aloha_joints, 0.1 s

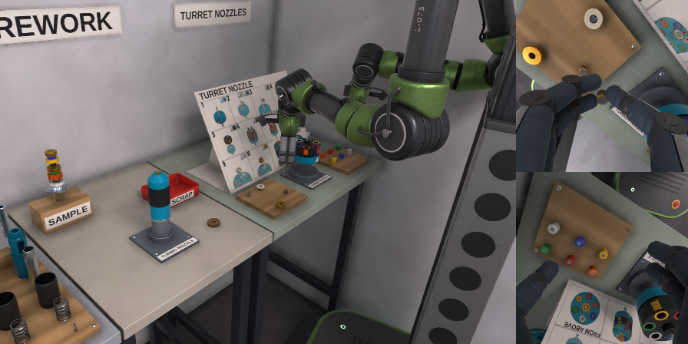R joints -3 -34 125 -38 -79 -105, 273 -277 143, 0 0 -100, -36 93 0, 88, tips 0 -53 145, 12 52 147, -12 52 147. L joints -31 -10 102 23 -59 142, 383 -6 107, 0 1 -100, 45 -89 0, 5, tips 0 12 145, 12 -9 146, -12 -11 147. Torso joints 787. Base. Camera -11 961 602, 39 -80 -46, -88 -47 6
[-0.549, -0.172, 1.788, 0.400, -1.037, 2.481, 0.04, 0.000, 0.012, 0.145, 0.012, -0.009, 0.146, -0.012, -0.011, 0.147, -0.054, -0.587, 2.184, -0.666, -1.387, -1.834, 0.70, 0.000, -0.053, 0.145, 0.012, 0.052, 0.147, -0.012, 0.052, 0.147, 0.787, 0.000, 0.000, 0.000]

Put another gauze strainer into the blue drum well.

[-0.662, -0.071, 1.785, 0.320, -1.086, 2.642, 0.01, 0.000, 0.010, 0.144, 0.012, -0.010, 0.145, -0.012, -0.007, 0.146, -0.054, -0.587, 2.184, -0.666, -1.386, -1.834, 0.70, 0.000, -0.053, 0.145, 0.012, 0.052, 0.147, -0.012, 0.052, 0.147, 0.787, 0.000, 0.000, 0.000]
